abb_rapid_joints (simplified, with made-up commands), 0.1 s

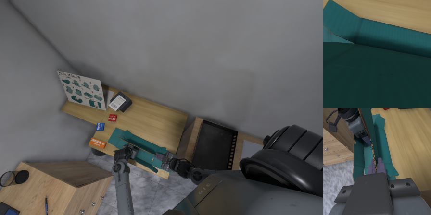R joints -31 18 -48 97 25 -11 -2, 230 -22 110, 68 35 -64, 48 -88 3, 7. L joints -5 -1 -13 72 -15 -57 -34, 374 86 18, 13 -22 -97, -87 -49 0, 55. Torso joints 681. Base. Head -37 69. Camera 205 -34 988, 29 -22 -93, -61 -80 0
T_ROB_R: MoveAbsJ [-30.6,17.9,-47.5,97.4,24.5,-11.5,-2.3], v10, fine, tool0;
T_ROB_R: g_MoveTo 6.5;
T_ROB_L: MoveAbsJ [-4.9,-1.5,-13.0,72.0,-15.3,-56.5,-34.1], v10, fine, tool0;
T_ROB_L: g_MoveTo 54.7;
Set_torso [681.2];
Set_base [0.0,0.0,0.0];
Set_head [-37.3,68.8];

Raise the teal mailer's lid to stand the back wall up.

T_ROB_R: MoveAbsJ [-30.3,17.9,-47.3,96.8,23.5,-11.7,-1.3], v50, fine, tool0;
T_ROB_R: g_MoveTo 0.0;
T_ROB_L: MoveAbsJ [-4.8,-1.6,-13.1,70.9,-15.3,-55.5,-34.3], v50, fine, tool0;
Set_torso [680.2];
Set_base [0.1,0.0,0.0];
